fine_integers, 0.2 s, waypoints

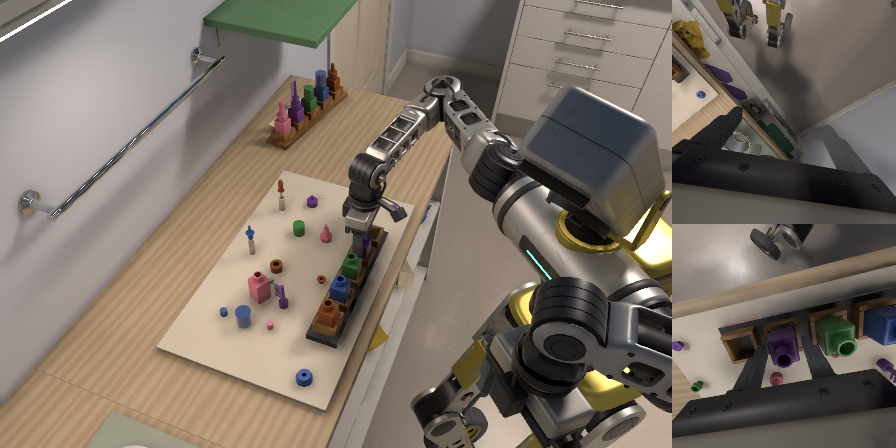R 253 -373 884, 0 0 -100, 67 74 0, 49. L 329 234 1204, 0 0 -100, 0 100 0, 110. Base. Camera 640 445 1837, -26 -66 -70, -94 35 1
25348,-37281,88425,-11237,-29331,23,4898,32924,23361,120367,-1,-31414,9,11000,0,0,0

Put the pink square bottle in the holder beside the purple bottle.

25349,-37281,90625,-11231,-29330,24,4898,32913,23371,120368,-1,-31415,11,11000,-28,-3,4
